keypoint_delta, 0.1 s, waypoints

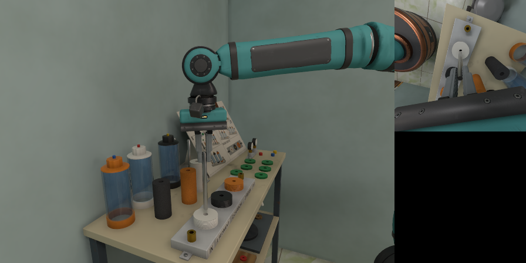R 10 210 609, 1 100 1, -100 1 -6, 11. Camera 421, -1 23 97, 100 3 0

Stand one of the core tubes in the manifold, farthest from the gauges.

R500509499489500499510499500
